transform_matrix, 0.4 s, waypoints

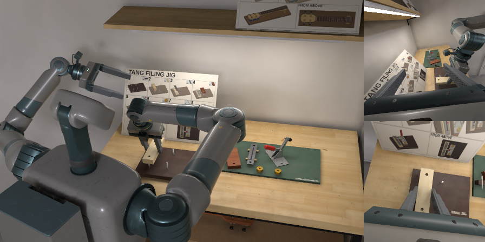R 555 172 81, 35 10 -93, 28 -96 0, 43. L 609 326 304, 42 -84 -34, -90 -42 -8, 128. Base. Camera -518 -696 1114, 69 47 -55, 53 -85 -6
right matrix: 0.892 0.284 0.351 0.555 0.265 -0.959 0.101 0.172 0.365 0.003 -0.931 0.081; gripper: 0.043
left matrix: 0.078 -0.902 0.425 0.609 -0.338 -0.425 -0.840 0.326 0.938 -0.078 -0.338 0.304; gripper: 0.128
base: 0.000 0.000 0.000

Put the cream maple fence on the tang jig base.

right matrix: 0.892 0.285 0.351 0.552 0.266 -0.958 0.104 0.176 0.366 0.001 -0.931 0.077; gripper: 0.033
left matrix: 0.077 -0.902 0.425 0.609 -0.338 -0.425 -0.840 0.326 0.938 -0.079 -0.338 0.304
